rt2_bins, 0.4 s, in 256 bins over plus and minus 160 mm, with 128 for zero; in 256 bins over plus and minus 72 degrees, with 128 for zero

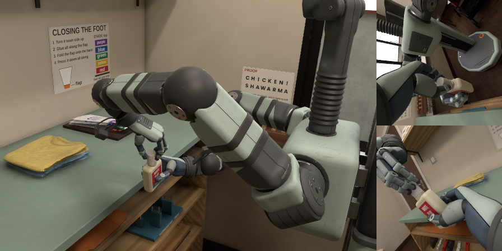R 454 111 868, 5 100 -8, 97 -3 23, 23, tips 12 18 105, 17 53 106, 3 53 105, -11 51 103. L 442 132 937, 13 -31 -94, 94 35 1, 15, tips 18 -25 104, 17 -55 106, 3 -52 105, -11 -47 102. Base. Camera 15 841 1331, 39 -85 -35, -90 -43 4

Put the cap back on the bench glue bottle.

0 128 129 128 128 128 128 231 128 128 128 128 128 128 128 129 128 128 128 128 128 129 128 128 129 130 253 127 128 128 128 128 128 128 127 128 128 128 128 128 128 128
